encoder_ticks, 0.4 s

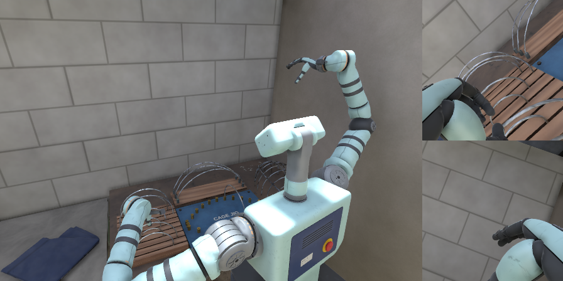R joints 137 97 -60 90 -118 99 -160, 377 -350 688, 62 35 -70, 78 -28 55, 81, tips 13 -10 103, 18 89 104, 3 90 105. L joints 10 73 1 121 89 -74 46, 440 342 131, 5 -15 -99, -98 19 -8, 6, tips 14 -26 91, 15 -53 91, 5 -36 62. Torso joints 290. Base. Camera -331 513 827, 78 -48 -40, -53 -85 0
3602,3157,1364,3071,709,3171,231,81,13,-10,103,18,89,104,3,90,105,2160,2875,2060,3421,3065,1208,2567,6,14,-26,91,15,-53,91,5,-36,62,290,0,0,2048

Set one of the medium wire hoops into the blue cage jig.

3602,3157,1364,3072,708,3172,231,81,13,-10,103,18,89,104,3,90,105,2151,2856,2046,3417,3033,1220,2555,6,15,-26,91,15,-54,91,5,-36,62,290,0,0,2048
